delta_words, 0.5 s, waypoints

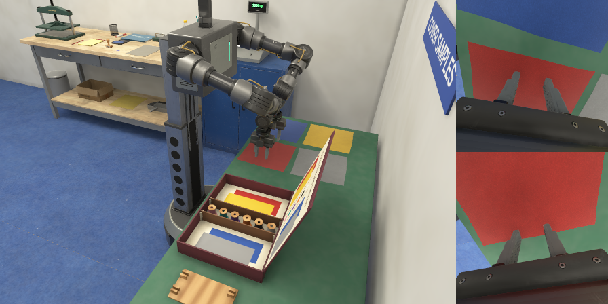R 171 909 1327, 0 100 0, 91 0 -42, 41. L 251 909 1499, 0 100 0, 91 0 -42, 43. Base. Camera 1752, 0 56 83, 100 0 0

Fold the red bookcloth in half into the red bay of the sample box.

R right 1 down 31 tipaway 0 L down 31 tipaway 0 B500500500
